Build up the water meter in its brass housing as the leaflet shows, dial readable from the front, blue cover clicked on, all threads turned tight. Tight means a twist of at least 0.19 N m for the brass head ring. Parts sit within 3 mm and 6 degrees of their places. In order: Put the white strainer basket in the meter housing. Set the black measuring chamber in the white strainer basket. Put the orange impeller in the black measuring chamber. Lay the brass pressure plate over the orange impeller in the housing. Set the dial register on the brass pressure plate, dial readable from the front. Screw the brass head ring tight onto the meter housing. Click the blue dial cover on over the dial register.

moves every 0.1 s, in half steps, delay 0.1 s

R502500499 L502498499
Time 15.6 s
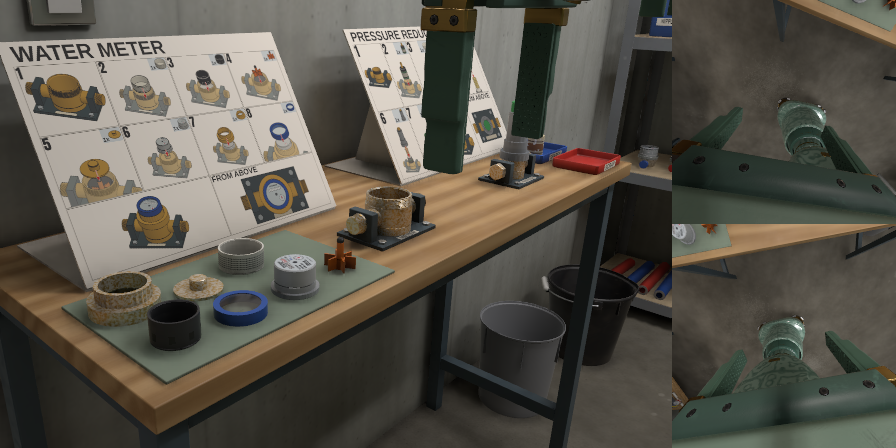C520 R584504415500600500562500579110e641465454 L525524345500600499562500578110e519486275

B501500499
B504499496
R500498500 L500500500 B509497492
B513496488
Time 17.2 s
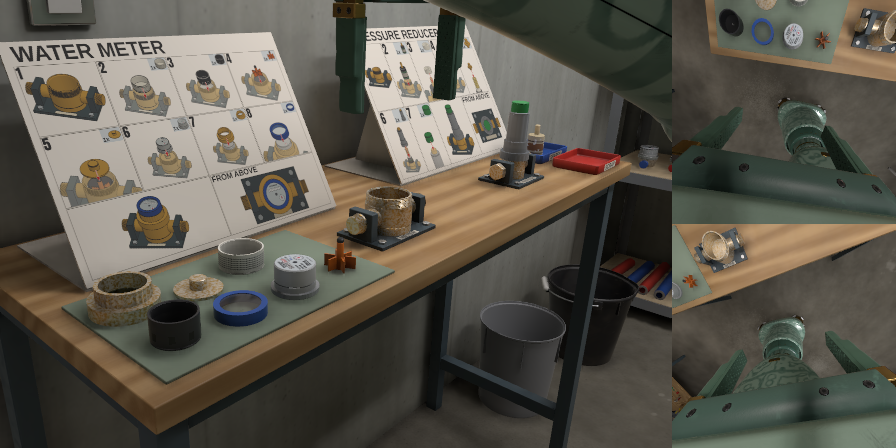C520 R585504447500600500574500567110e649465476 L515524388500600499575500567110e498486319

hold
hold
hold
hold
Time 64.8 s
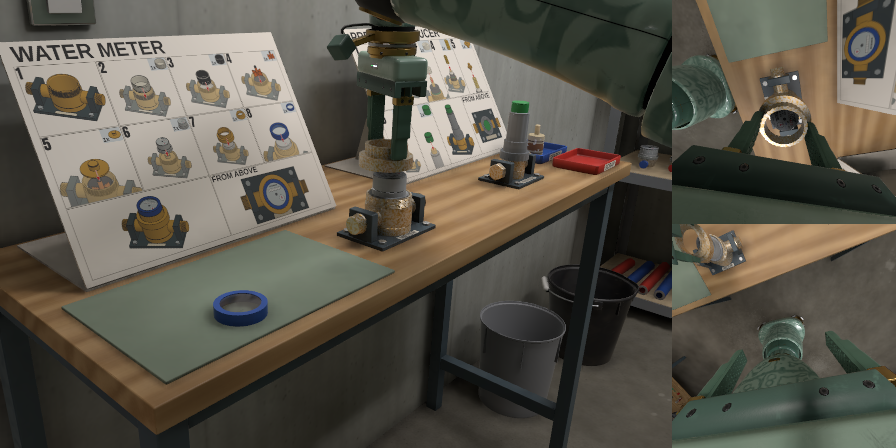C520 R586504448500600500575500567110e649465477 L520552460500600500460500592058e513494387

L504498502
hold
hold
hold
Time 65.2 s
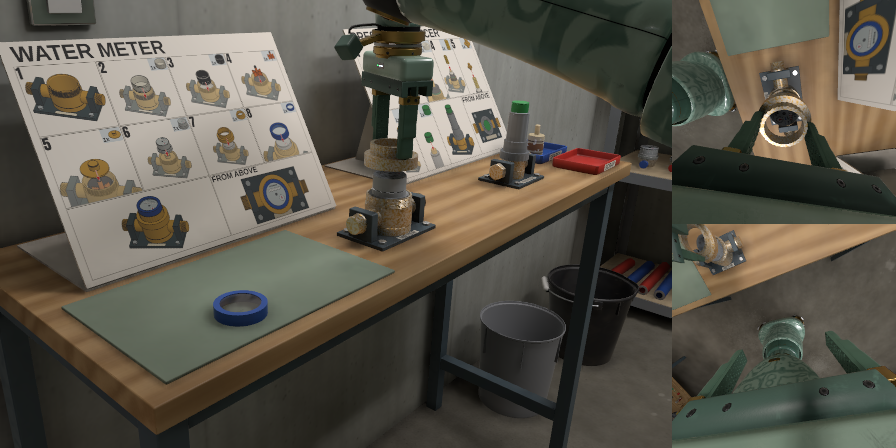C520 R585504448500600500575500567110e649465477 L521552461500600500459500591058e515494389

hold
hold
hold
L499510498
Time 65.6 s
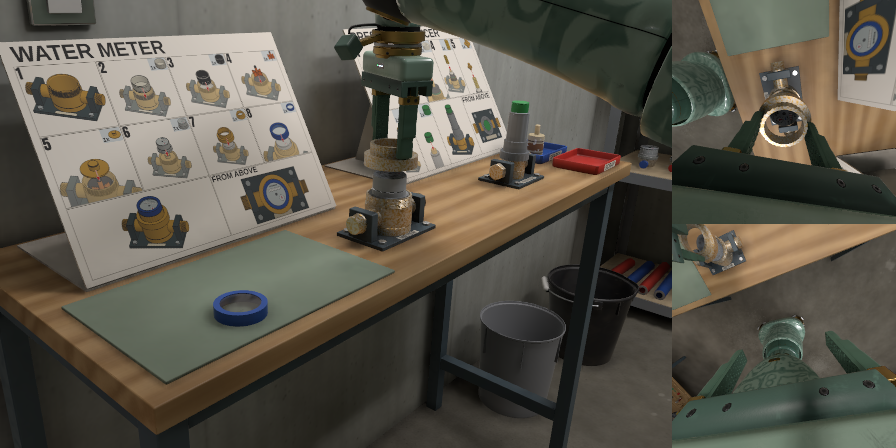C520 R585504448500600500575500567110e649465477 L521552461500600500459500591058e515494389

L501522497
L502528499
L500526500
L502528499
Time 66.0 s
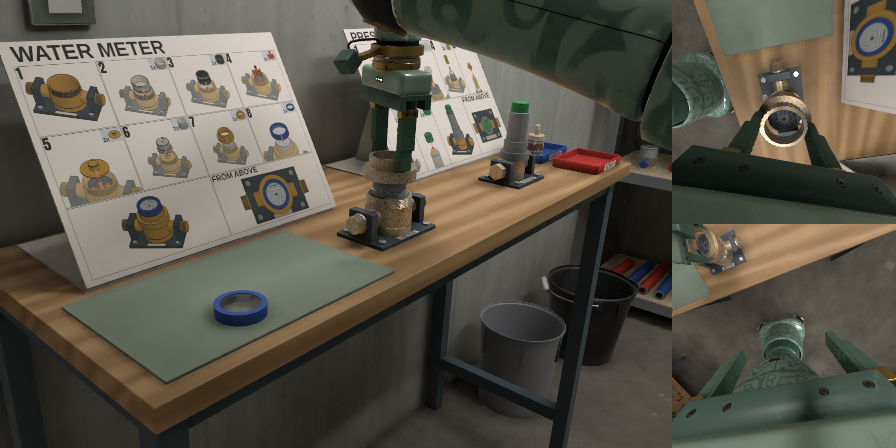C520 R585504448500600500575500567110e649465477 L521558461500600500459500591058e515497389

L502528499
L500522500
L500516500
L502508499
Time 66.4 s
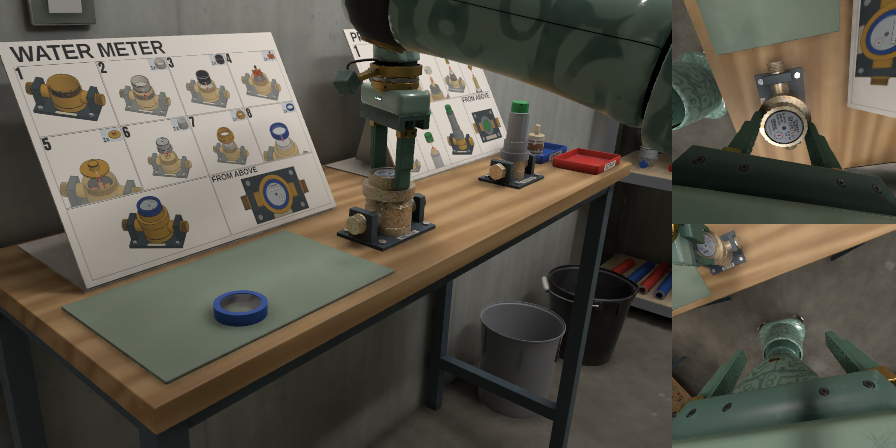C520 R585504448500600500575500567110e649465477 L521564461500600500459500591058e514500389

L499504496
L501504497
hold
hold
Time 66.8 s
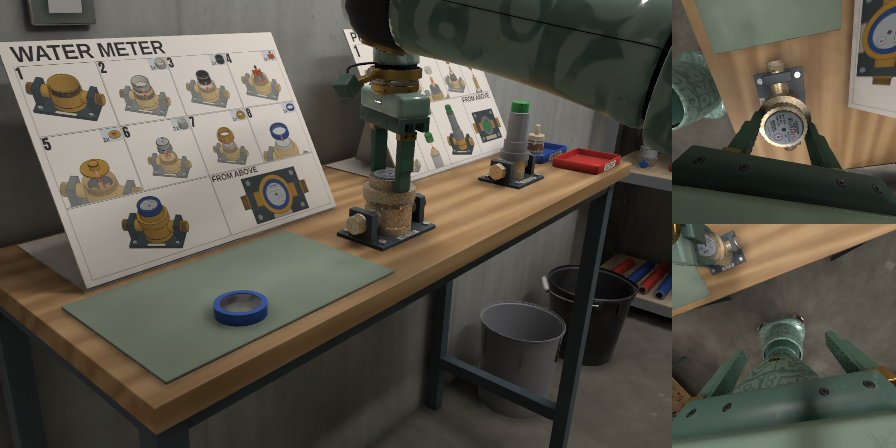C520 R586504448500600500575500567110e649465477 L521564461500600500459500591058e514501389

L501504497500546500500
L501504497500592500500
L501504497498608501500
L501504497499610503500e496522501
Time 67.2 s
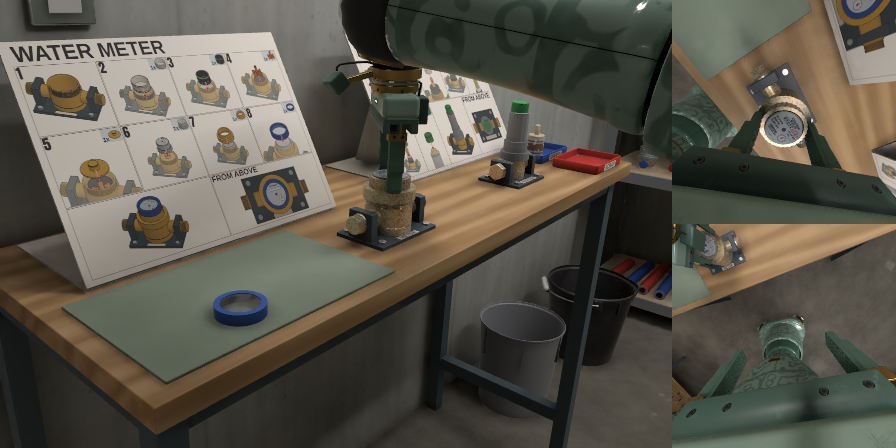C520 R585504448500600500575500567110e649465477 L521564461500600500502500600058e513503389

L499504496499610503500
L499504496498610501500
L499504496498610501500
L501504497498610501500
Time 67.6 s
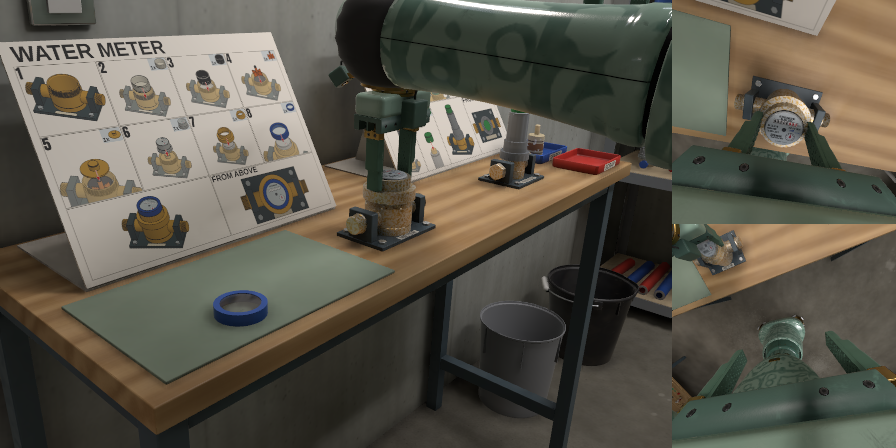C520 R585504448500600500575500567110e649465477 L521564461500600501575499566058e512508389

L501504497498610501500
L501504497499612503500
L499502496499612503500
L499502496498610504500
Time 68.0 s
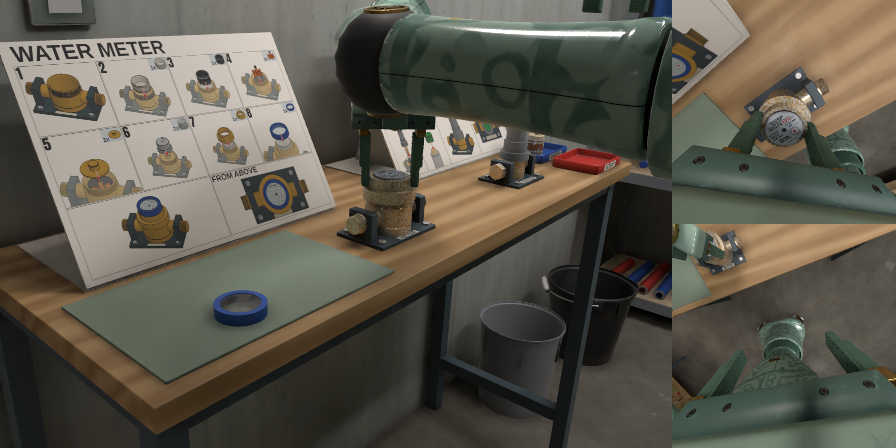C520 R585504448500600500575500567110e649465477 L521564461501600501599499488058e512514389

L501502497501610504500
L501502497501610504500
L501502497501610504500
L501502497501612504500
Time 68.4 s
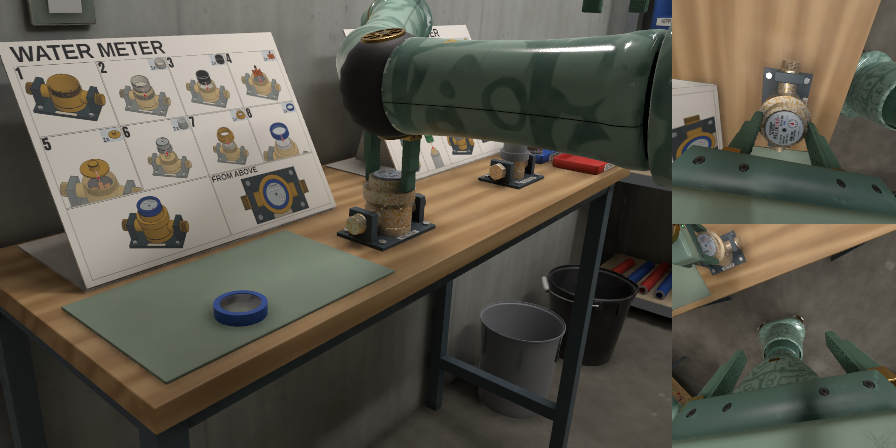C520 R585504448500600500575500567110e649465477 L521564461501600500559499419058e513519390

L501502497502612503500
L502502496501610502500
L502502496501610502500
L502502496501610502500
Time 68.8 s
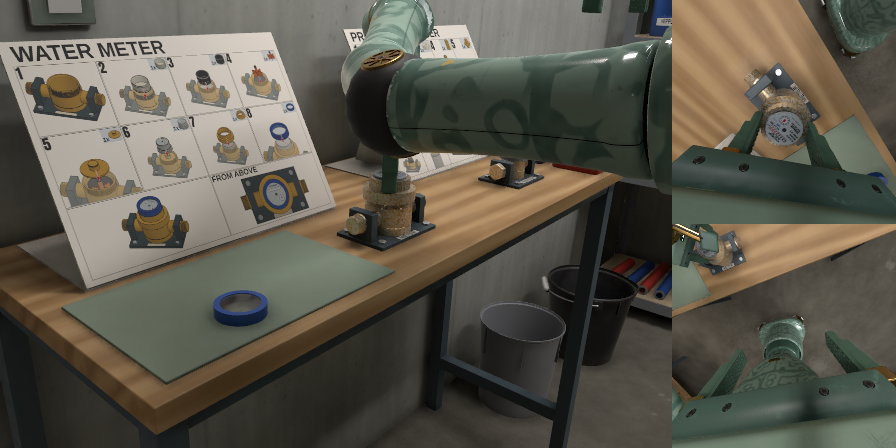C520 R585504448500600500575500567110e649465477 L521564461500600500479500402058e515523391

L502502496500612500500
L502502496500610500500
L502502496500610500500
L502502496500610500500
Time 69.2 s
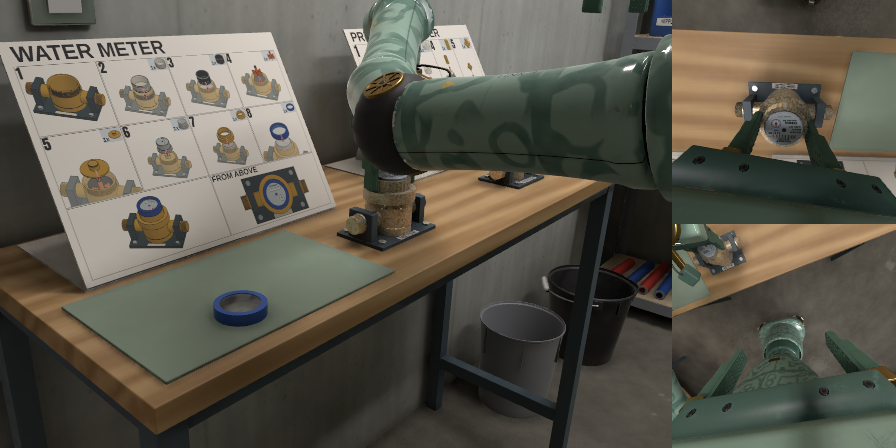C520 R585504448500600500575500567110e649465477 L521564461500600500413500450058e516528391

L502502496500610500500e504512499
L502502496498602501500e498500497
L501502494499566503500
hold
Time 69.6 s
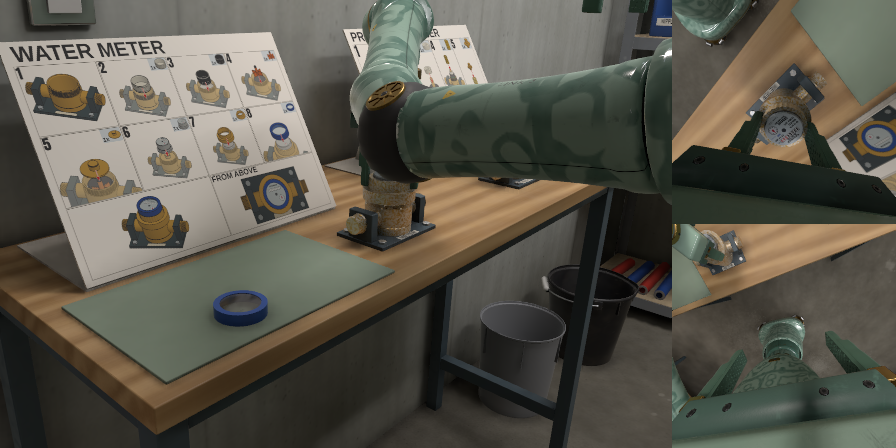C520 R585504448500600500575500567110e649465477 L521564461500600500403500523058e518530392

hold
hold
L502502496500502500514
hold
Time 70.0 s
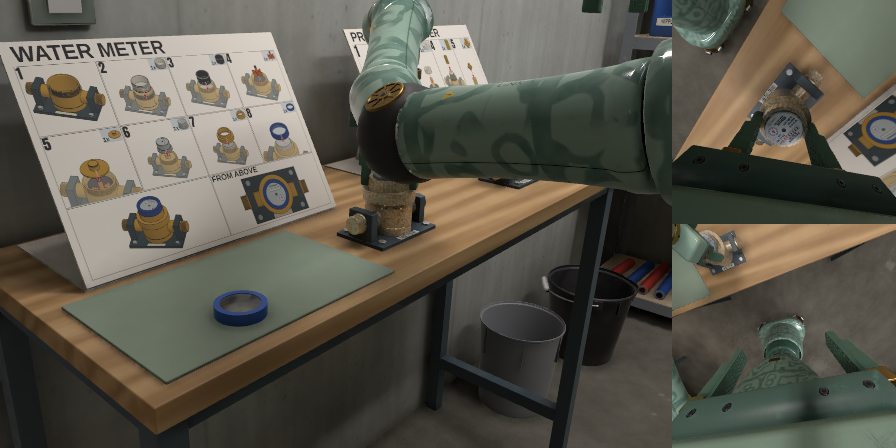C520 R585504448500600500575500567110e649465477 L521564461500600500404500528058e517530392

hold
L499500498499500503500
L500500500499476503500
L500500500500432500500
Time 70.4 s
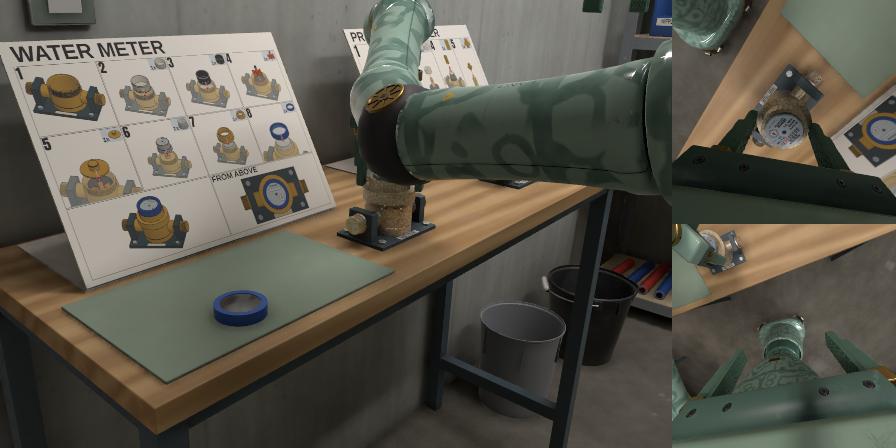C520 R585504448500600500575500567110e649465477 L521565461500600500403500526072e517531392

L499500498502402499500
L499498498500394500500
L500498500500394500500
L501498502502394499500
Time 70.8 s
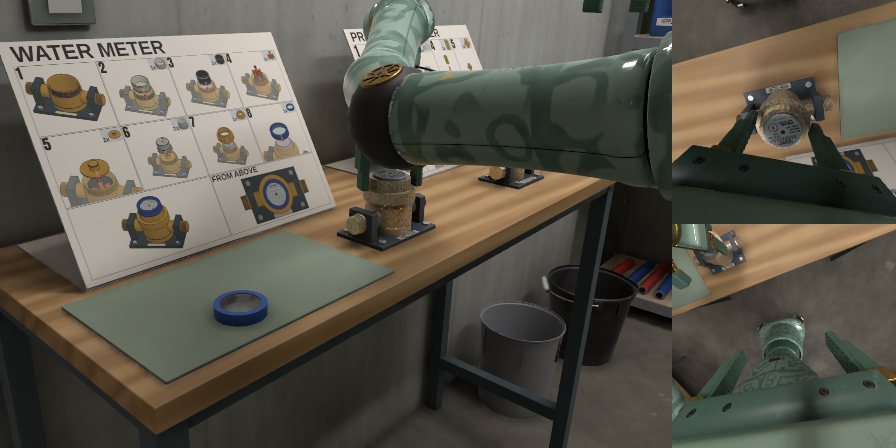C520 R585504448500600500575500567110e649465477 L521565461500600500410500456072e515526391

L502498499502394499500
L501498497500394500500
L499498498500394500500
L500498500502394499500
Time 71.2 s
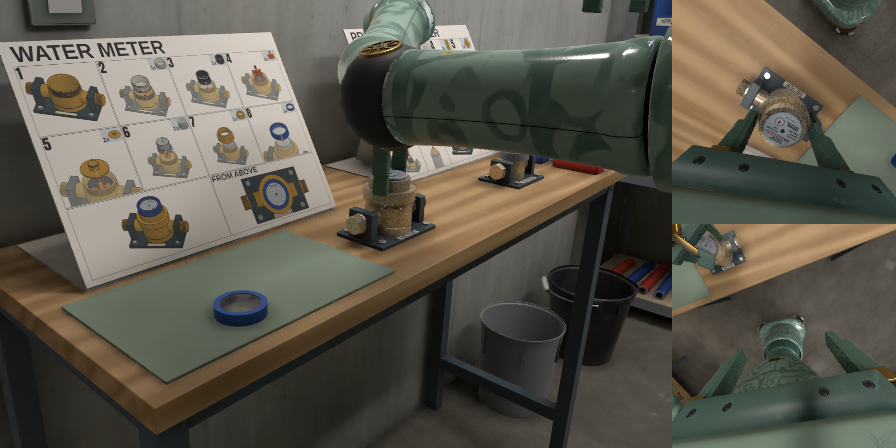C520 R585504448500600500575500567110e649465477 L521565461500600500471500404072e513521390

L500498500502394499500
L502498499500394500500
L502498499499394498500
L500496500502394499500
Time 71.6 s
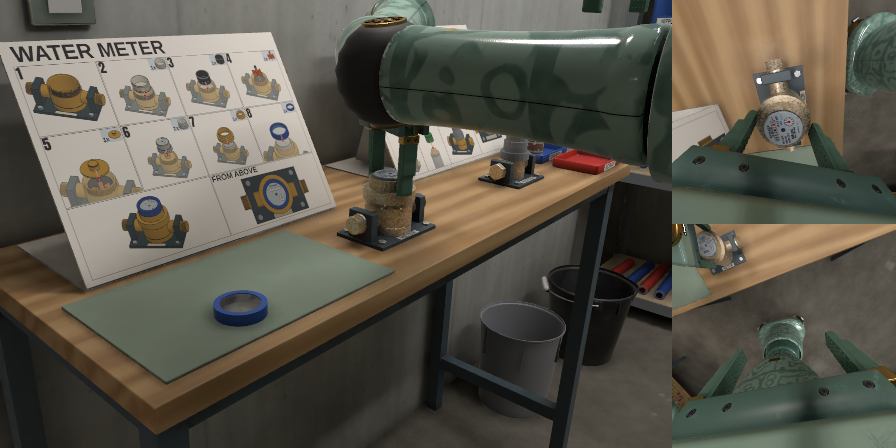C520 R585504448500600500575500567110e649465477 L521565461499600500549500413072e512516389

L500496500502394499500
L502498499502394499500
L502498499502394499500
L499498498499394498500
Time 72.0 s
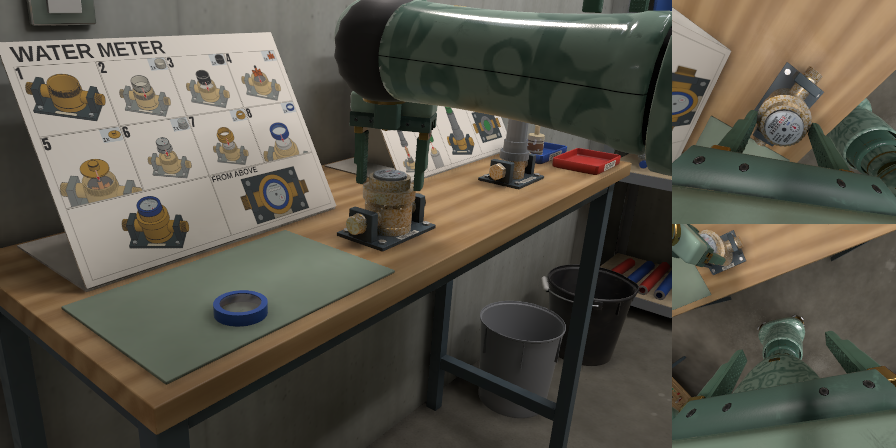C520 R585504448500600500575500567110e649465477 L521565461500600501597501476072e512511389

L500498500499394498500
L500498500502394499500
L502498499502418499500
L501498497500462500500
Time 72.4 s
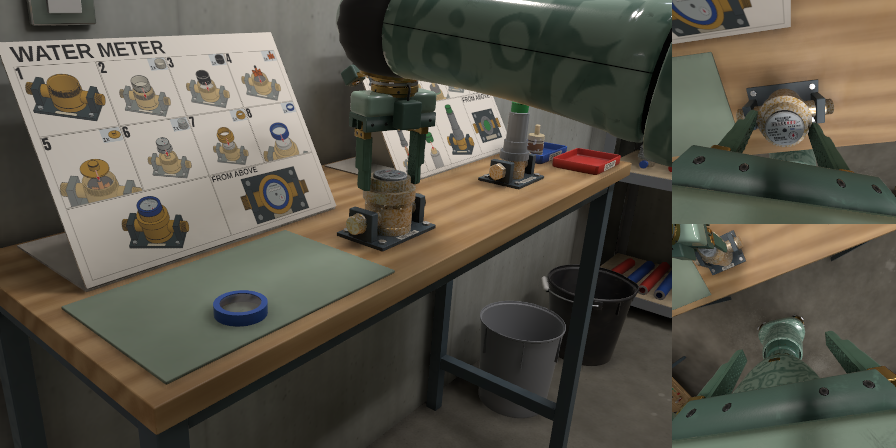C520 R585504448500600500575500567110e649465477 L521564461500600500585500552072e512506389

hold
L500498500500500500500
L500498500500500500478
hold
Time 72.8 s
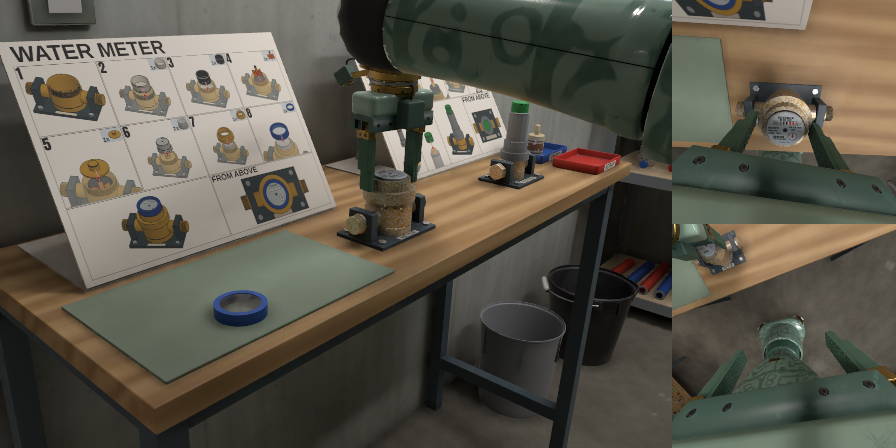C520 R585504448500600500575500567110e649465477 L521564461500600500580500560072e513505389

hold
hold
L499498498500526500500
L499500498501570502500
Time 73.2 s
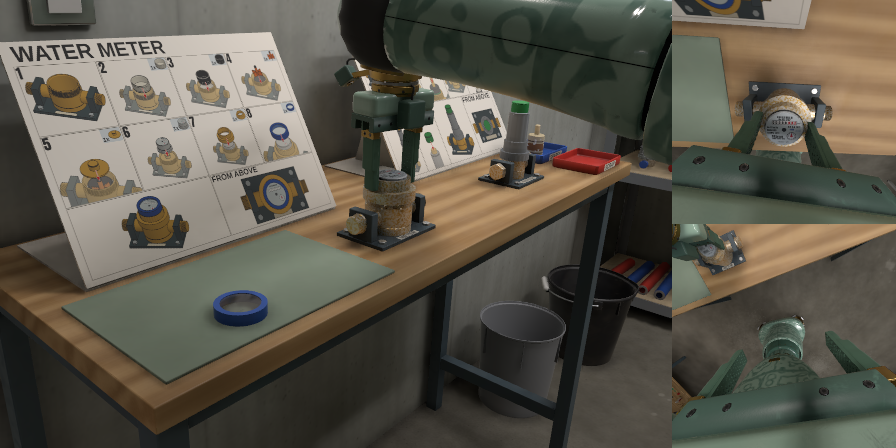C520 R586504448500600500575500567110e649465477 L521564461500600500581500558058e513505389

L499500498501600502500
L499500498498608501500
L499500498498608501500
L499500498499608503500
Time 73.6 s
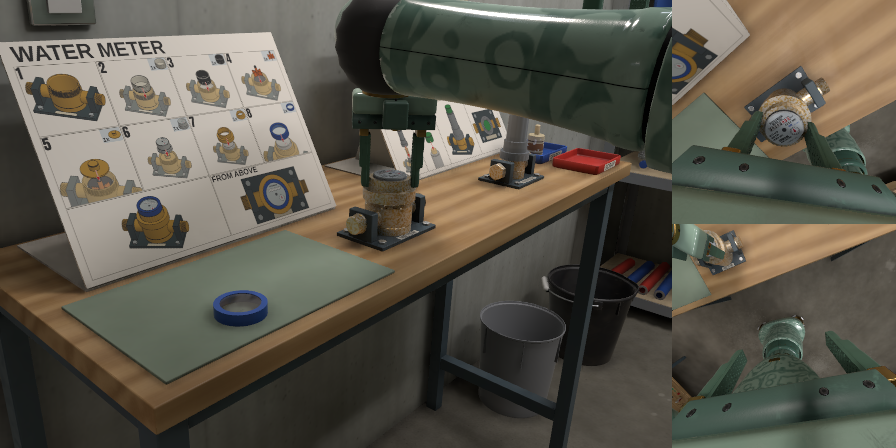C520 R585504448500600500575500567110e649465477 L521564461500600500599500488058e512510389

L501500497499610503500
L501500497499610503500
L501500497501608502500
L501500497501608502500
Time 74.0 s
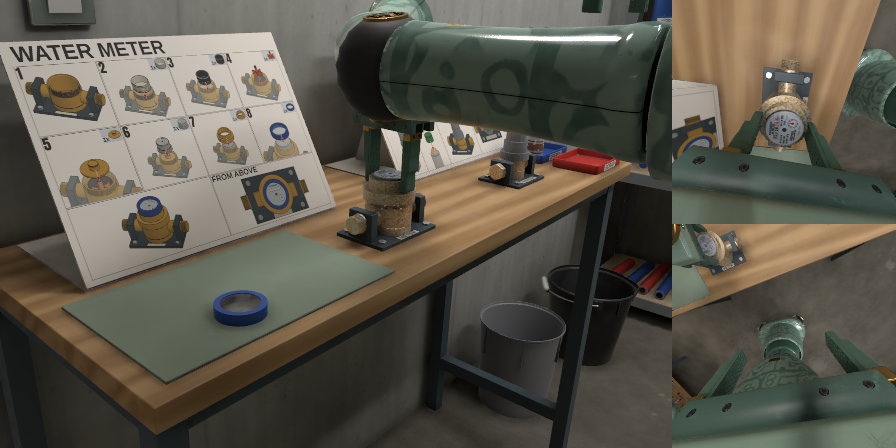C520 R585504448500600500575500567110e649465477 L521564461500600500558500418058e512515389

L501500497501610502500
L501500497501610502500
L501500497501608502500
L502500496501610502500
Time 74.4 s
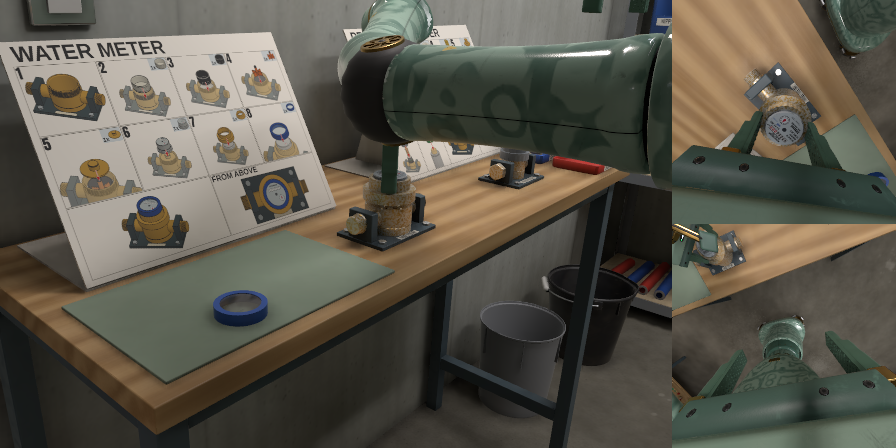C520 R585504448500600500575500567110e649465477 L521564461500600500479500402058e513520390

L502500496501610502500
L502500496500608500500
L502500496500608500500
L501500494498610501500
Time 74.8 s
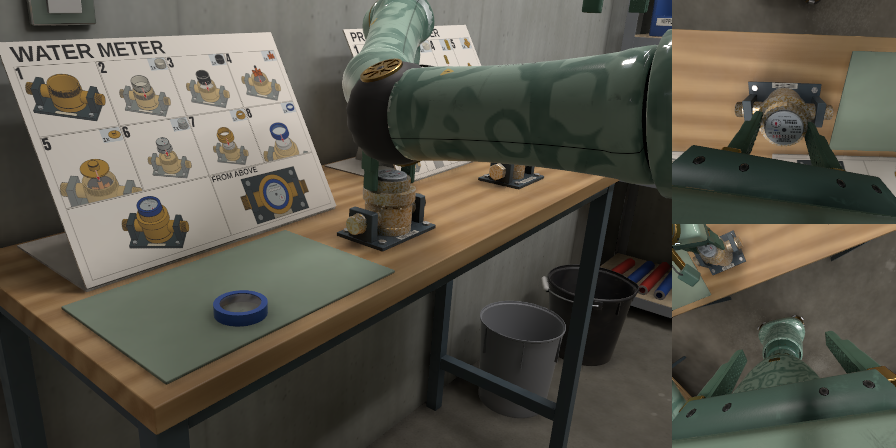C520 R585504448500600500575500567110e649465477 L521564461500600500413500450058e515525391

L501500494498610501500
L501500494498608501500
L501500494499608503500
L501500494499610503500
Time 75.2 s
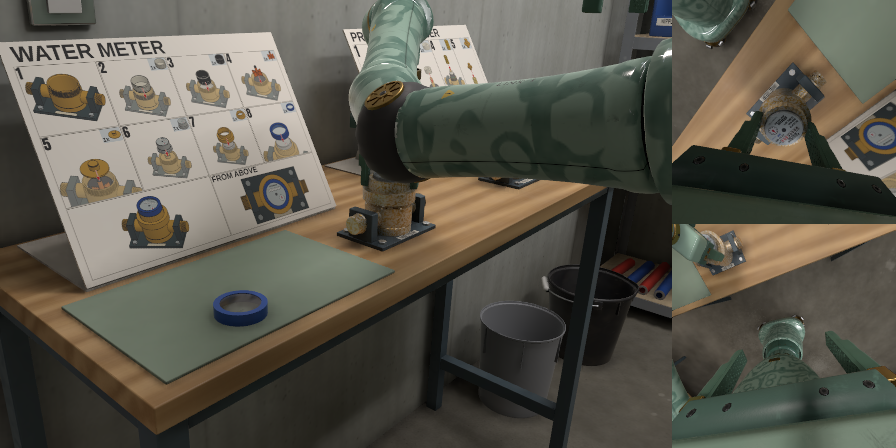C520 R585504448500600500575500567110e649465477 L521565461501600501405500531058e517530392

L501500494499584503500
L499500496499540503500
hold
hold
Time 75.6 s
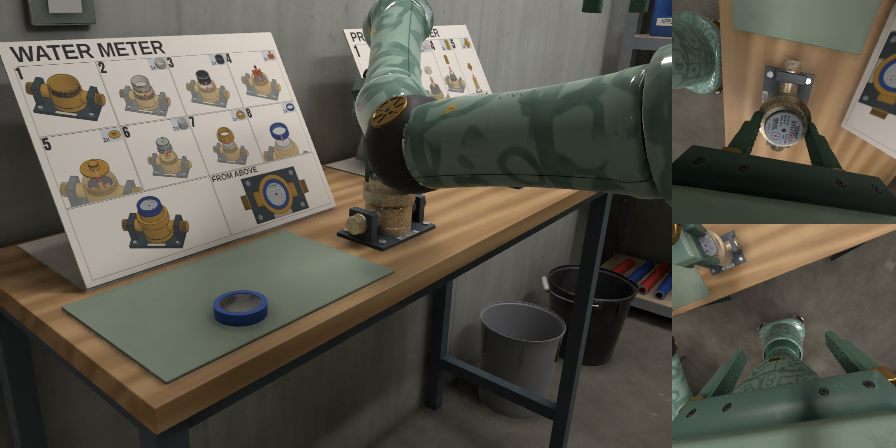C520 R586504448500600500575500567110e649465477 L521565461500600500431500572058e519533393

hold
L499500496500498500514
hold
hold
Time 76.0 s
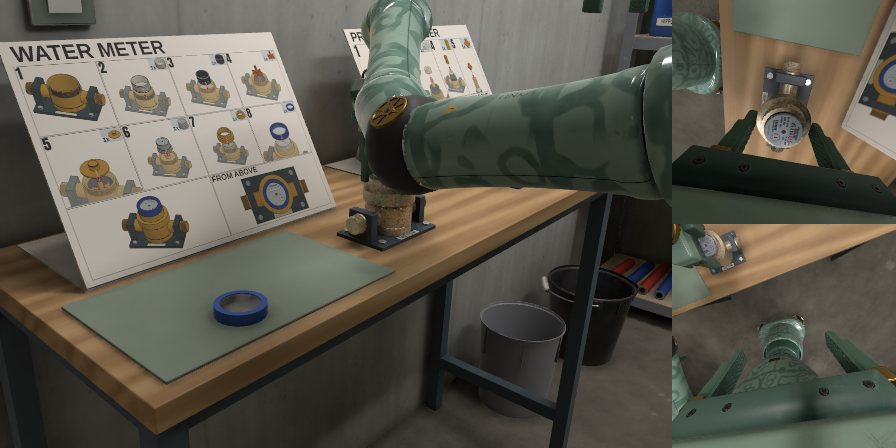C520 R585504448500600500575500567110e649465477 L521565461501600500431500572072e519533393

L503498501499500503500
L503498501499476503500
L502498499500432500500
L501498497502402499500
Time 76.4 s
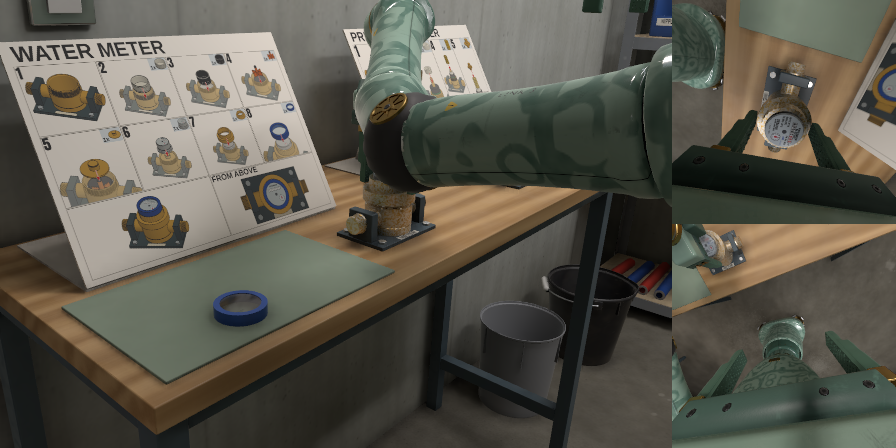C520 R585504448500600500575500567110e649465477 L521565461499600500421500561072e519533392

L500498500502392499500
L500498500502392499500
L502498499500392500500
L502498499500392500500
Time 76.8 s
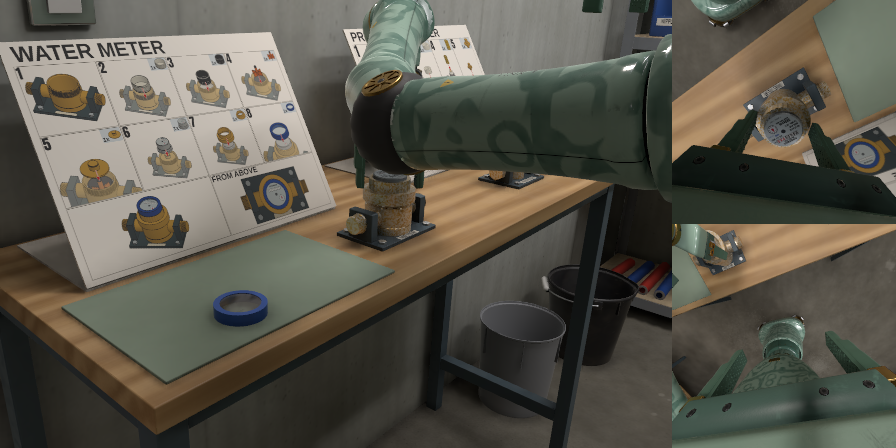C520 R585504448500600500575500567110e649465477 L521565461500600500401500484072e516528391

L500498500502392499500
L500498500502392499500
L501498497500392500500
L501498497500392500500
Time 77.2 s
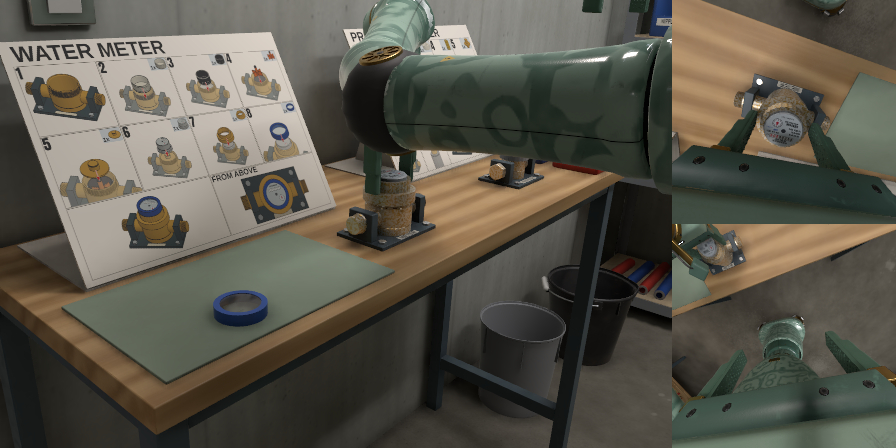C520 R585504448500600500575500567110e649465477 L521565461500600500445500417072e514523390

L502498499502392499500
L500498500502392499500
L500498500502392499500
L502498499501394497500
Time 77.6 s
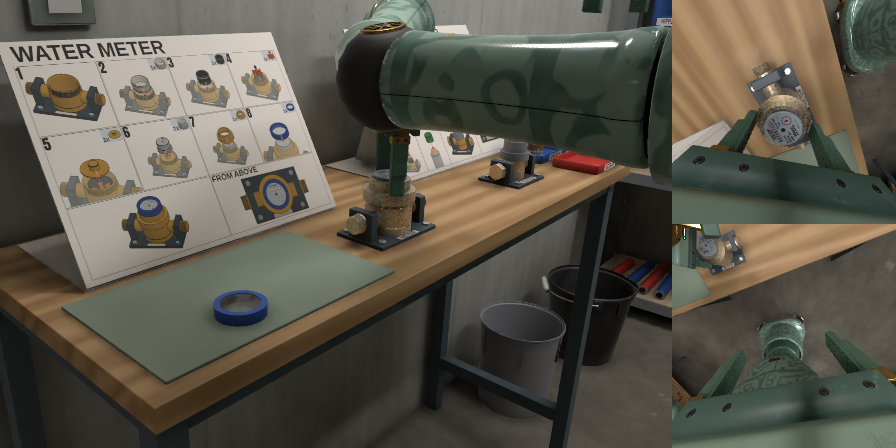C520 R585504448500600500575500567110e649465477 L521565461499600500524501403072e512517389

L502498499501392497500
L500498500500392500500
L500498500500392500500
L502498499502392499500
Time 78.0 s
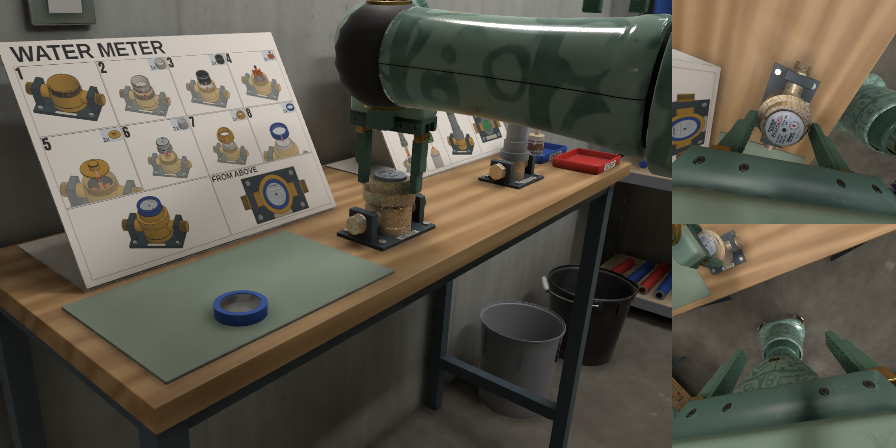C520 R585504448500600500575500567110e649465477 L521565461499600500588501452072e512512389

L501498497502392499500
L499498498501394497500
L500498500501392497500
L502498499500418500500
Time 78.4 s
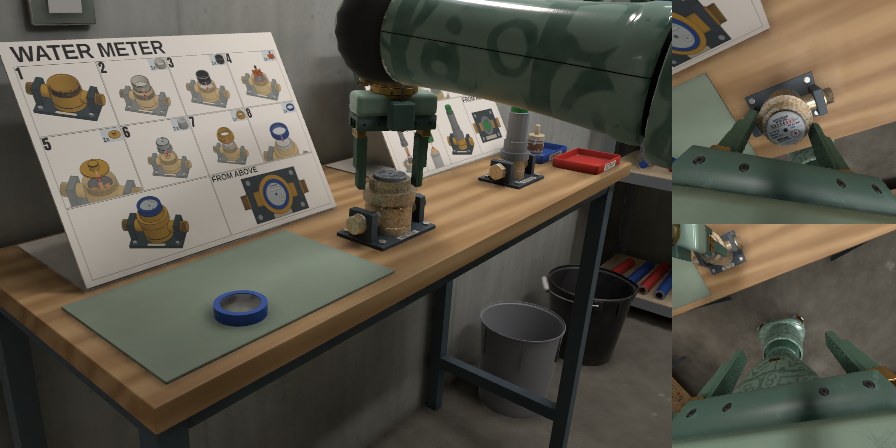C520 R585504448500600500575500567110e649465477 L521565461500600500595500532072e512507389

L502498499500460500500
hold
hold
L500498500500502500478
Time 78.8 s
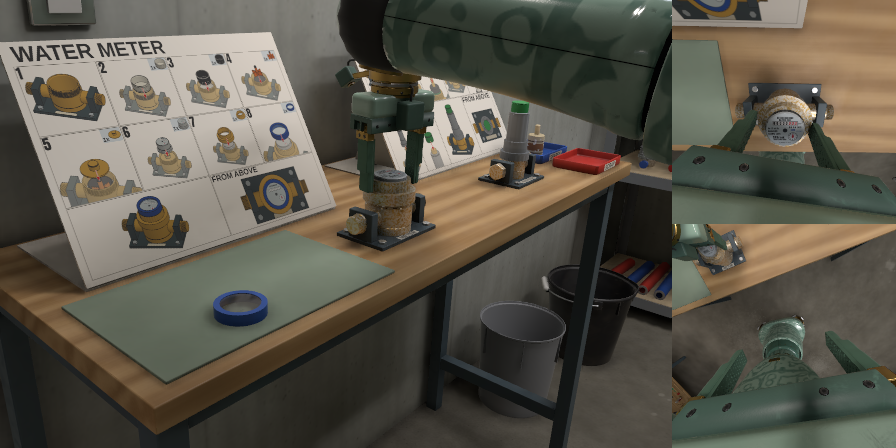C520 R585504448500600500575500567110e649465477 L521565461500600500582500557072e513505389

hold
hold
hold
L499498498501524502500
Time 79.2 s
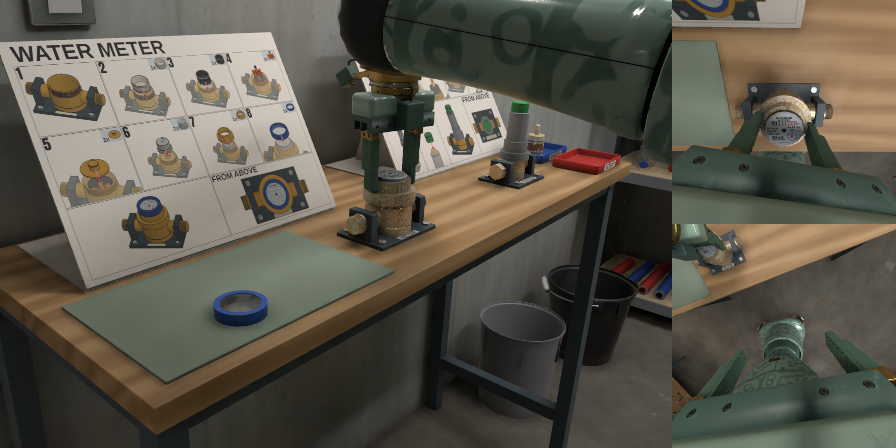C520 R586504448500600500575500567110e649465477 L521565461500600500583500556058e513505389

L499498498499570503500
L499498498498600501490
L499498498499608503500
L499498498499608503500
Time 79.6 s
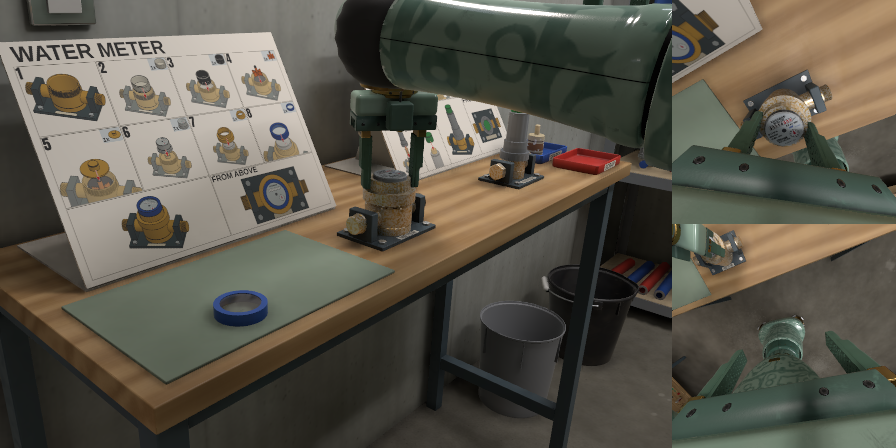C520 R585504448500600500575500567110e649465477 L521565461501600500600499504058e512508389

L501498497499608503500
L501498497499610503500
L501498497499610503500
L501498497501608504500
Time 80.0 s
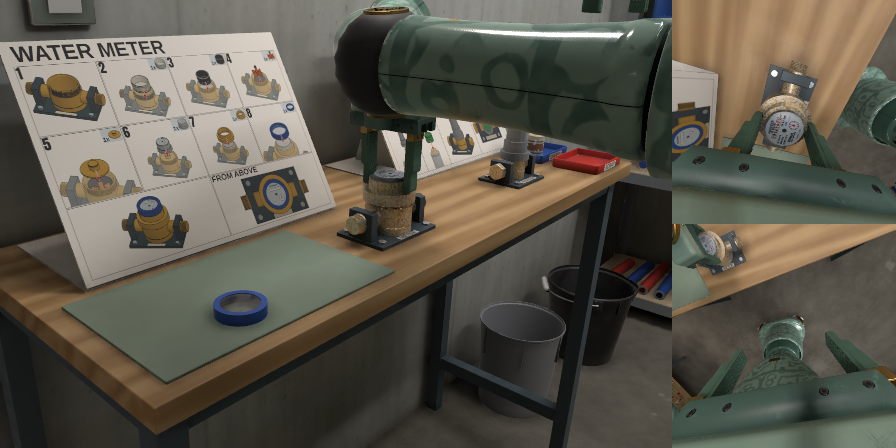C520 R585504448500600500575500567110e649465477 L521565461501600500570499429058e512514389

L501498497501608504500
L501498497501608502500
L501498497501610502500
L501498497501610502500
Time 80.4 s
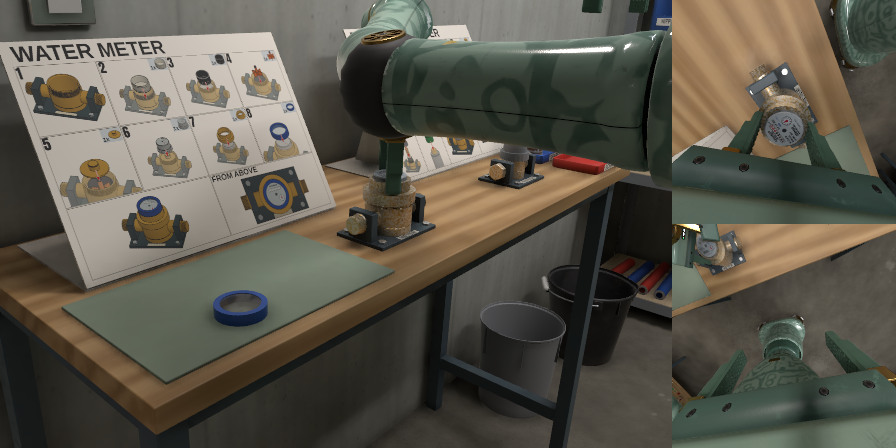C520 R585504448500600500575500567110e649465477 L521565461500600499495499400058e513519390

L501500497501608502500
L502500496501610502500
L502500496501610502500
L502500496500608500500
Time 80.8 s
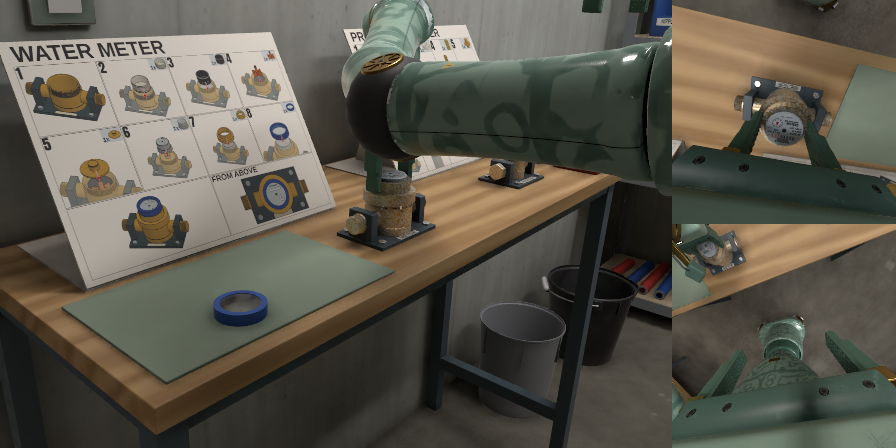C520 R585504448500600500575500567110e649465477 L521565461500600500423500437058e515524391

L501500494500610500500
L501500494500610500500
L501500494498610501500
L501500494498608501500
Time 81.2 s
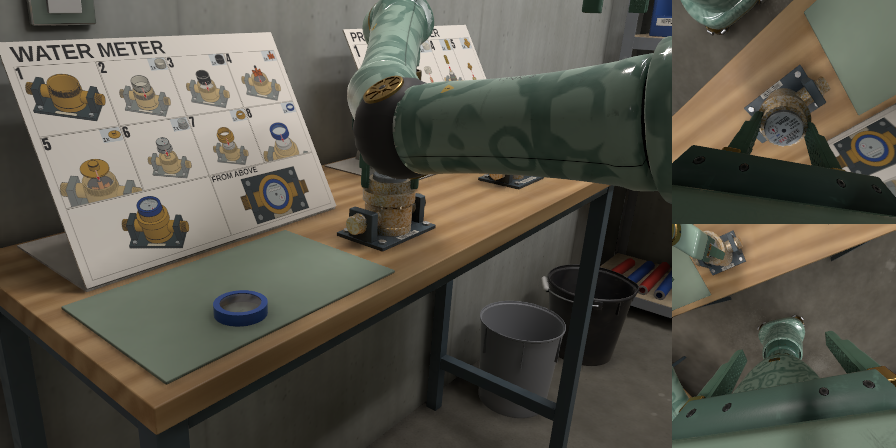C520 R585504448500600500575500567110e649465477 L521565461500600500401500515058e517529391

L501500494498608501500
L501500494499584503500
L499498496499540503500
L499498496499510503500
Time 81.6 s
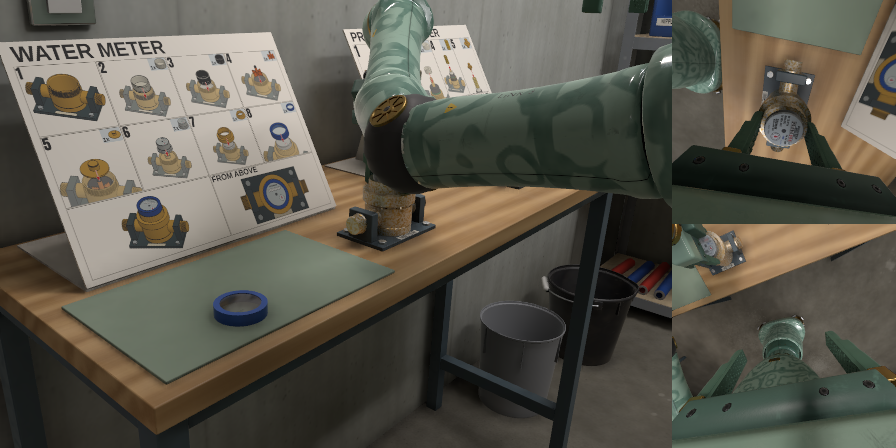C520 R585504448500600500575500567110e649465477 L521565461500600500433500574058e519533392

hold
hold
L499498496501500502514
hold
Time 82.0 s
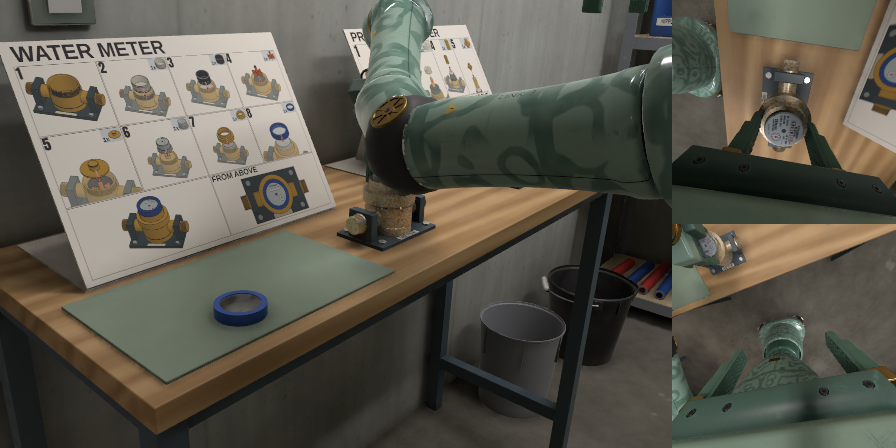C520 R585504448500600500575500567110e649465477 L521565461500600500434500575059e519533393

hold
L503500501498498501500
L503500501498476501500
L502498499500436500500
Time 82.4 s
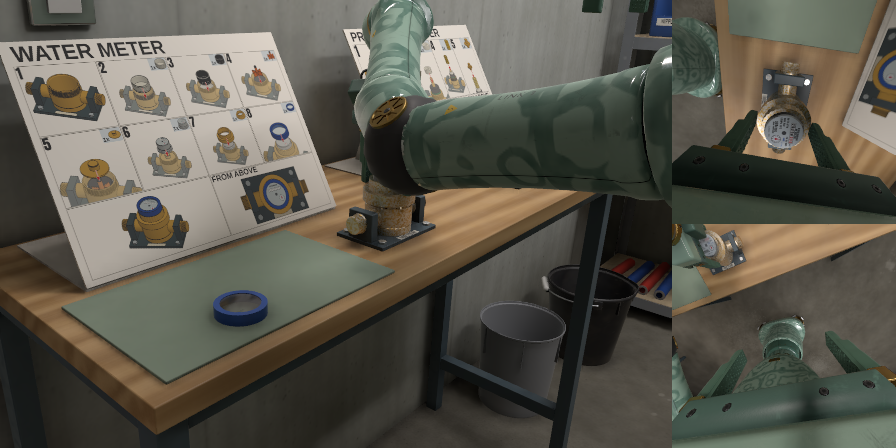C520 R585504448500600500575500567110e649465477 L521565461500600500432500573072e519533392

L501498497502408499500
L502498499502400499500
L500498500500400500500
L500498500500400500500
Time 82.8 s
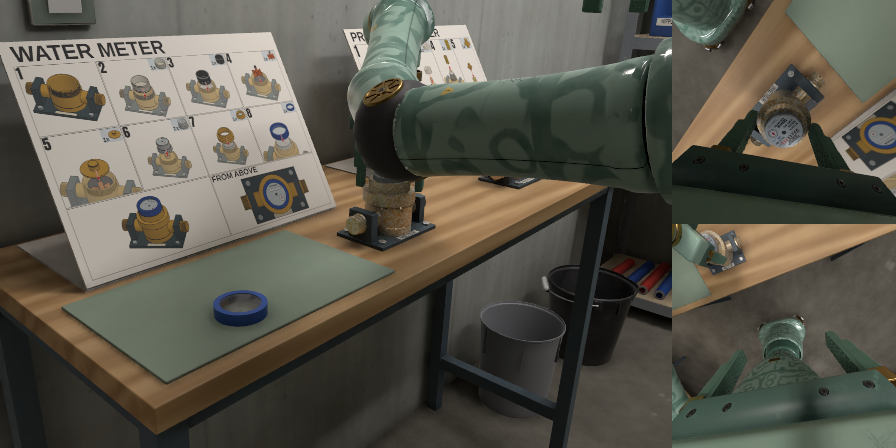C520 R585504448500600500575500567110e649465477 L521565461500600500401500514072e517529391

L502498499502400499500
L501498497502400499500e492486496
L500498500500400500500
L500498500500400500500
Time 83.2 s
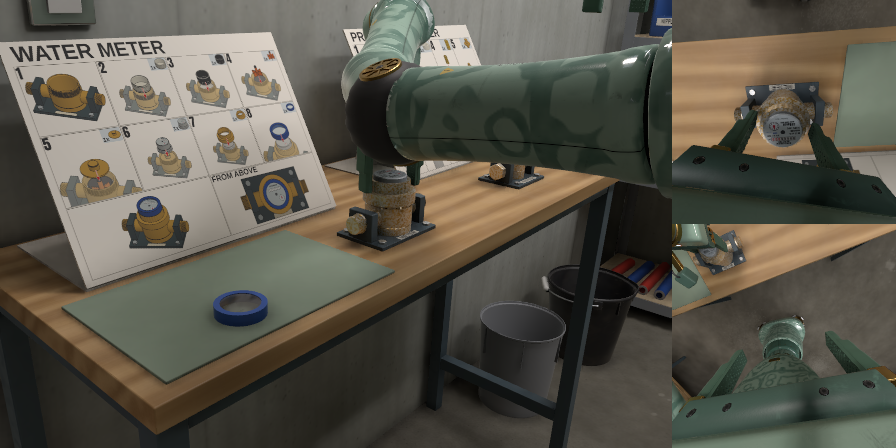C520 R585504448500600500575500567110e649465477 L521565461500600500419500441072e515525390

L502498499502400499500
L499498498502400499500
L499498498500398500500
L502498499500398500500
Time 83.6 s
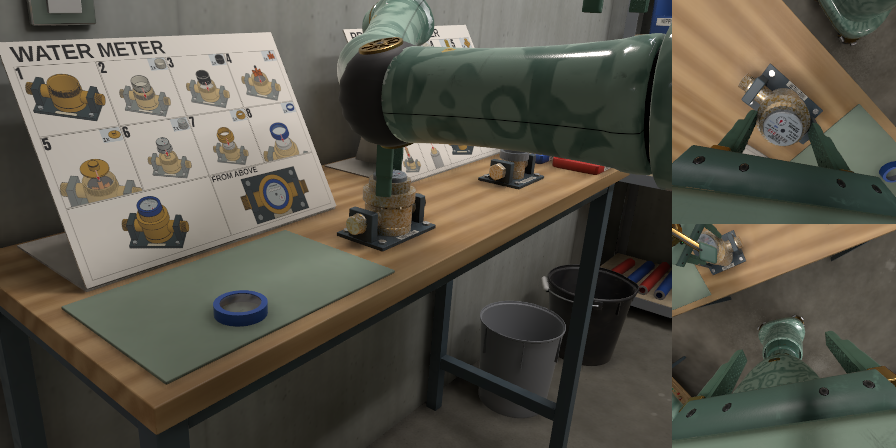C520 R585504448500600500575500567110e649465477 L521565461500600500483500401072e513521390

L502498499502400499500
L500498500502402499500
L500498500499400498500
L502498499499398498500
